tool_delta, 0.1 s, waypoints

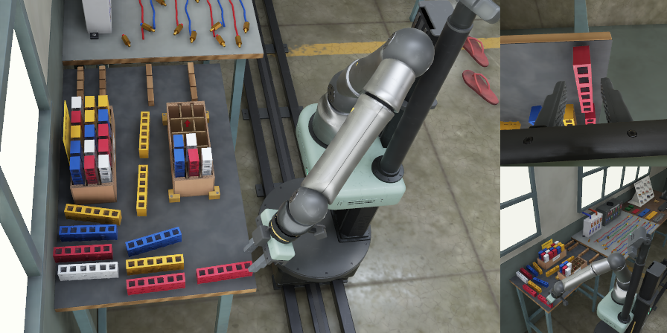R 117 1198 596, -41 91 -9, 21 0 -98, 38. Base. Camera 2093, 8 81 57, 100 -9 0

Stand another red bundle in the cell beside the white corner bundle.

R510498532500500500500 B500499500
